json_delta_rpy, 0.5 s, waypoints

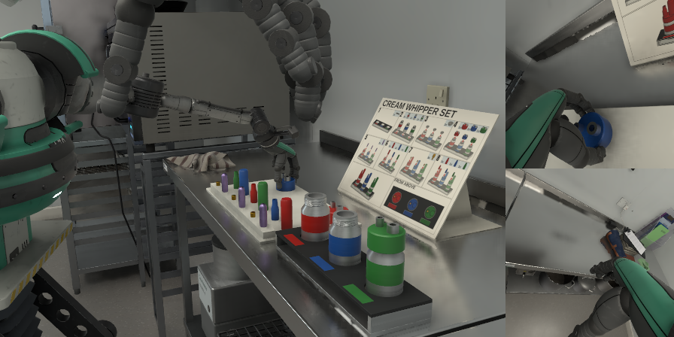R 339 -403 397, -1 0 -100, 98 -19 -1, 96, tips 15 -12 123, 21 106 124, 4 106 125, -13 107 122, -28 104 102. L 514 683 31, 0 0 -100, -65 -76 0, 51, tips 15 -13 124, 24 -79 125, 6 -80 125, -10 -41 65, -21 -39 58. Base. Camera 351 -692 426, 5 97 -25, 100 -6 -3

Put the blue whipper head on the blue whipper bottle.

{"left": {"position": {"x": 2.3, "y": -35.7, "z": 41.3}, "rotation": {"roll": 0.0, "pitch": 0.0, "yaw": 0.7}, "grip": 0.36, "thumb": {"thumb_x": 2.0, "thumb_y": -29.9, "thumb_z": -6.5}, "index": {"index_x": -1.0, "index_y": 16.0, "index_z": -3.0}, "middle": {"middle_x": -0.1, "middle_y": 15.0, "middle_z": -4.1}, "ring": {"ring_x": 0.1, "ring_y": 0.1, "ring_z": -5.4}, "little": {"little_x": 1.1, "little_y": 0.2, "little_z": -3.8}}}
